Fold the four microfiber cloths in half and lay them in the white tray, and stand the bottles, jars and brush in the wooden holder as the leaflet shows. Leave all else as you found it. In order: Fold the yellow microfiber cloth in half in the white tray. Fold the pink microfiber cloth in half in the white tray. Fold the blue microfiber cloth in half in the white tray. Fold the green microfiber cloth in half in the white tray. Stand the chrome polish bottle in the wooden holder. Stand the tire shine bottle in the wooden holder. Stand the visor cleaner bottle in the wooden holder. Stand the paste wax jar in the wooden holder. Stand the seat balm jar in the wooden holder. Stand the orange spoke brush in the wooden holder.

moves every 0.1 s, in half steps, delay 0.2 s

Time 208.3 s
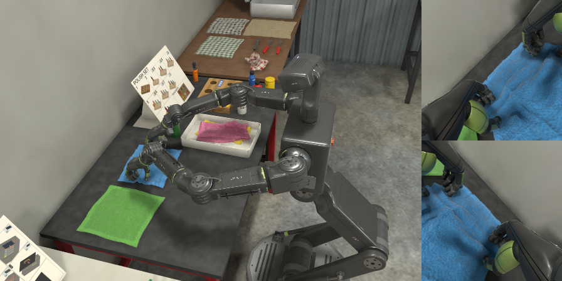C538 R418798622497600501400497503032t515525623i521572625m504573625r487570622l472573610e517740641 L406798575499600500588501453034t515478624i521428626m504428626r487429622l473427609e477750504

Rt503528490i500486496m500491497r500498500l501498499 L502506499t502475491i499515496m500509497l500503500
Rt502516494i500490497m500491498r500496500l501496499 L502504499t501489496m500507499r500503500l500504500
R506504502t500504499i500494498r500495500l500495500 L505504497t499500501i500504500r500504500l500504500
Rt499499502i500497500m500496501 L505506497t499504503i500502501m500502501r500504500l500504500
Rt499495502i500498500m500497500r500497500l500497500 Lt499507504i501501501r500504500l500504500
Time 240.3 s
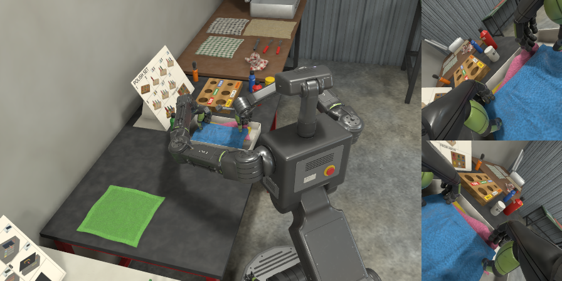C538 R518785642501600505512495599040t515519624i521574625m504574625r487575621l472576609e587720634 L475791656500600503445502416040t515481625i521425625m504425626r487425622l473424609e456752561

L500496487
L500498487
L500500487
L501502490
L500502492
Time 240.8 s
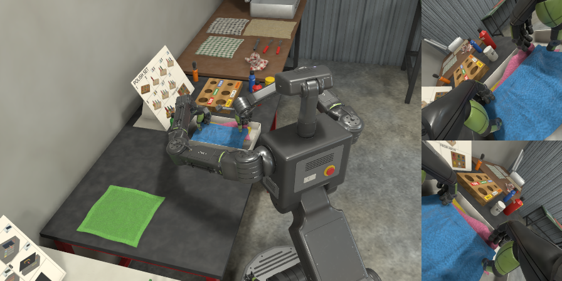C538 R518785642501600505512495599040t515519624i521574625m504574625r487575621l472576609e587720634 L474790653500600503445502416040t515481625i521425625m504425626r487425622l473424609e454752558

L500506494
L501506496
L502506499
L502504499
L502504499
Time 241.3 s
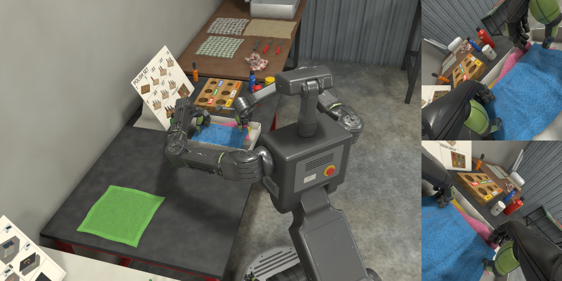C538 R518785642501600505512495599040t515519624i521574625m504574625r487575621l472576609e587720634 L473792652500600503445502416040t515481625i521425625m504425626r487425622l473424609e454753557

L502502499
L502502499
hold
hold
hold
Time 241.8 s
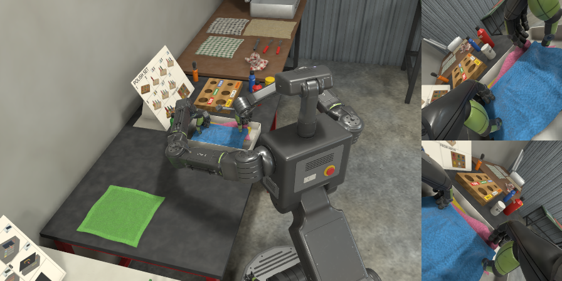C538 R518785642501600505512495599040t515519624i521574625m504574625r487575621l472576609e587720634 L473794652500600503445502416040t515481625i521425625m504425626r487425622l473424609e454754557

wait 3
L504498501m500501499
L505498506
L506498508501500498500
L508496509m500499500
L507498511500500500500t500499500m500499501
L507498511
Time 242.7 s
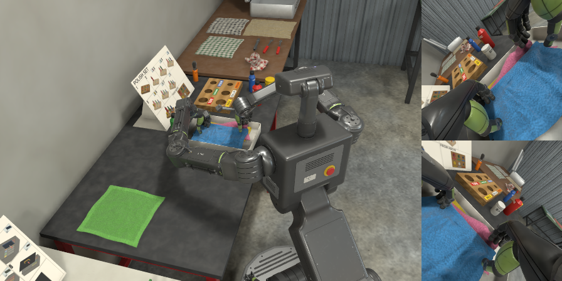C538 R518785642501600505512495599040t515519624i521574625m504574625r487575621l472576609e587720634 L474794653501600503445503416040t515482625i521426625m504427625r487425622l473424609e455754559

L506498508
L504496507t500498499
L506498508
L507498506
Lm500499500
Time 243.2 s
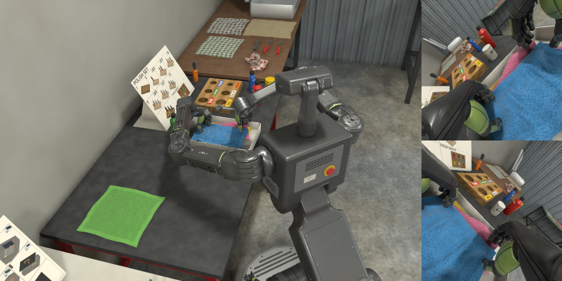C538 R518785642501600505512495599040t515519624i521574625m504574625r487575621l472576609e587720634 L475794656501600502445503416039t515481624i521426625m504426625r487425622l473424609e457754561

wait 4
Lt500500501
L502498501
L503498503
L504496507
L505498510t500499500
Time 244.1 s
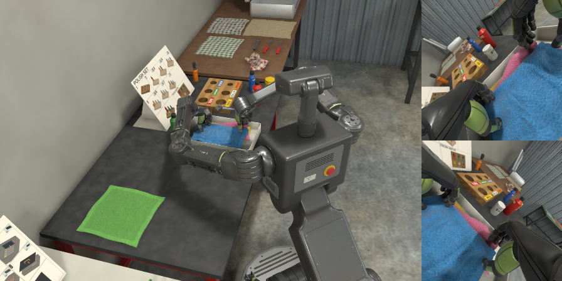C538 R518785642501600505512495599040t515519624i521574625m504574625r487575621l472576609e587720634 L475794657501600502445503416040t515481625i521426625m504426625r487425622l473424609e457754562

L507498511
L507496511
L508496509
L506496508
L506496508t500499499
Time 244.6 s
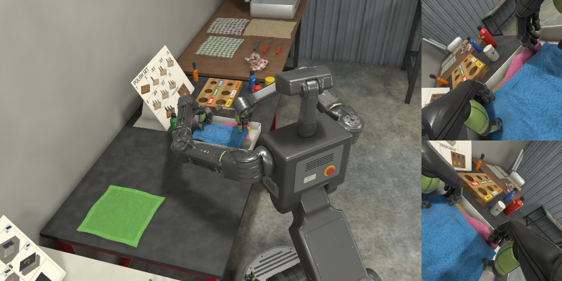C538 R518785642501600505512495599040t515519624i521574625m504574625r487575621l472576609e587720634 L476793659501600502445503416040t515481625i521426625m504426625r487425622l473424609e459753565

L507496506
L505498504t500499499
hold
Lt500500501
hold
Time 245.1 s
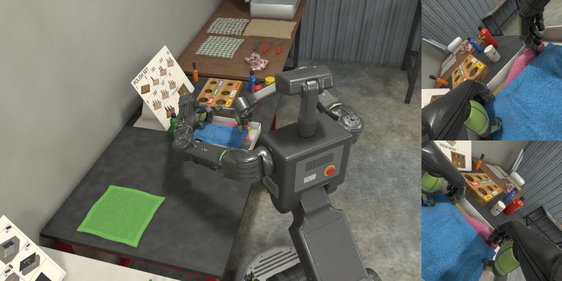C538 R518785642501600505512495599040t515519624i521574625m504574625r487575621l472576609e587720634 L477793661501600503445503416040t515480624i521426625m504425625r487425622l473424609e460753566

Lt500501500
R502496499 L502496499
R502494499 L502490499
R502490499 L502482499
R502486499 L503474497
R506482495 L504468495
R509480492 L503460490
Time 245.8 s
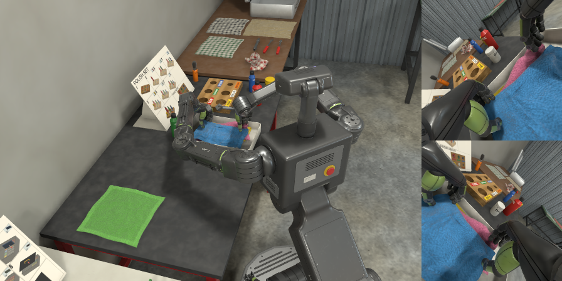C538 R518783642501600505512495599040t515519624i521574625m504574625r487575621l472576609e587719634 L477790661501600503445503416040t515481624i521426625m504425625r487425622l473424609e460751566

R512478489 L504454487e491478495
R514474488 L505452483e488474492
R516476488 L505454483
R514480489 L505462485
R509486492 L507474492
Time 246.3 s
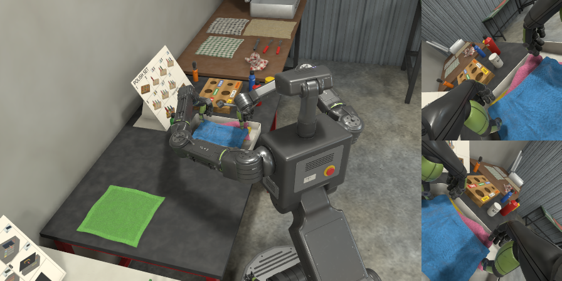C538 R521777640501600505512495599040t515519624i521574625m504574625r487575621l472576609e589716634 L477779658501600503445503416040t515481624i521426625m504425625r487425622l473424609e457746564

L504488495
hold
hold
hold
B499500503
B497502514
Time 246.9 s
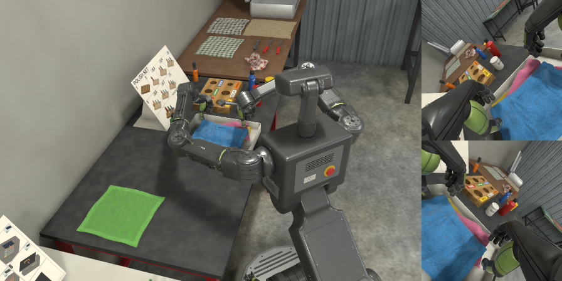C538 R522776639501600505512495599040t515519624i521574625m504574625r487575621l472576609e590715634 L478776657501600503445503416040t515481624i521426625m504425625r487425622l473424609e456745563

B493504531
B489506547
B486508559
R502496494 B484509565
B484508567
